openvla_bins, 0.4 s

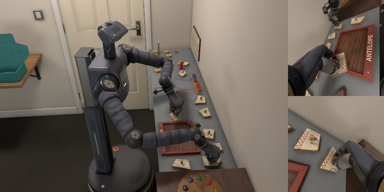R 374 352 1491, 5 82 57, 99 5 -16, 1, tips 15 35 124, 16 57 126, 7 45 62, -10 43 56, -22 42 51. L 200 114 1722, 6 83 55, -66 -38 65, 0, tips 15 -36 123, 16 -59 124, 7 -45 63, -10 -42 56, -22 -41 51. Base. Camera 1976, -5 -82 -57

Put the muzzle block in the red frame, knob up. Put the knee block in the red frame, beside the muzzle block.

128 128 128 128 128 128 0 128 128 128 128 128 128 128 128 128 128 128 128 128 128 128 109 178 58 130 166 152 0 128 128 128 128 128 128 128 128 128 128 128 128 128 128 128 128 128 128
